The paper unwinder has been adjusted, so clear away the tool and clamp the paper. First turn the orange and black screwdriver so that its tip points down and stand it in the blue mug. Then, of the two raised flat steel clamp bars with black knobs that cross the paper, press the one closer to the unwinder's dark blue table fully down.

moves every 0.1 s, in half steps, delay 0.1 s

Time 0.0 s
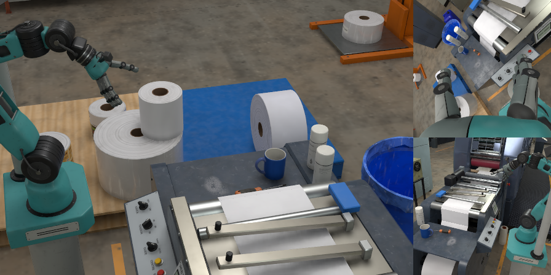C535 R442715620572569500463540416106t500436622i519562623m500562623r481562623

hold
R508502500498498500500t500503500i500496500m500496500r500496500
R521506504496496501500t500507500i500493500m500493500r500493500
R542514508494492501500t500510500i500490500m500490500r500490500
R562520514491486504500t500510499i500490499m500490499r500490499
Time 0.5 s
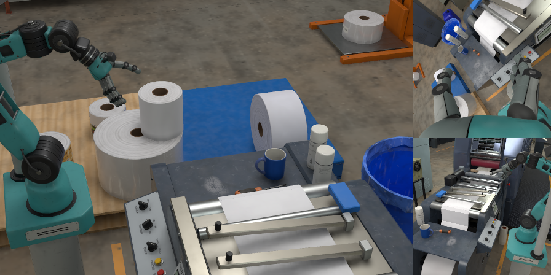C535 R446716621572569501465537414098t500443622i519555624m500555624r481555624

R581532518487482505500t500509499i500490499m500490499r500490499
R595542525482478504500t500508500i500490500m500490500r500490500
R600552530480476504500t500507500i500489500m500489500r500489500
R601558534480476504500t500506500i500489500m500489500r500489500
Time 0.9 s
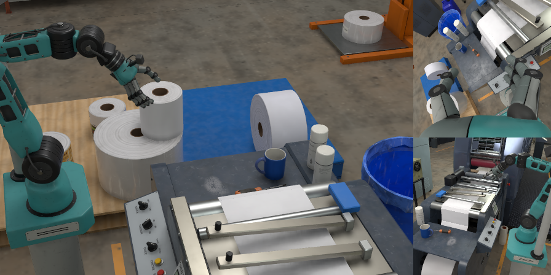C535 R465725626569572503478525406076t500452622i519543623m500543623r481543623

R596564537480476504500t500507500i500488500m500488500r500488500
R590570539480476504500t500508499i500495500m500495500r500495500
R586574539482476504500t500509499i500495500m500495500r500495500
R582578542482476504500t500510500i500496500m500496500r500496500
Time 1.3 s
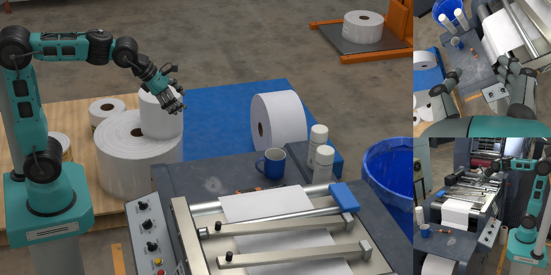C535 R485739634566575505494511401059t500459622i519533623m500533623r481533623

R576582543482476502500t500506500i500499500m500499500r500499500
R570586545482476502500t500505500i500495500m500495500r500495500
R566590544484478501500t500501500i500499500m500499500r500499500
R564592544484480503500t500503500i500499500m500499500r500499500
